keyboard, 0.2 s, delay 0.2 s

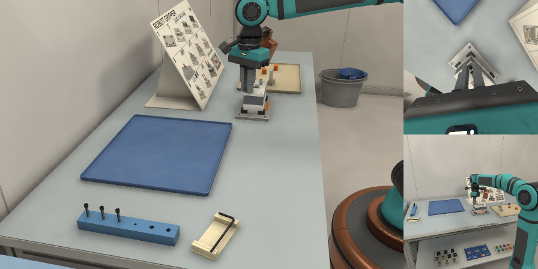R 125 407 1014, 0 100 0, -73 0 68, 11. Camera 495, -1 48 87, 100 2 0

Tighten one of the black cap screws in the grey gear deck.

> d1 r6 q18
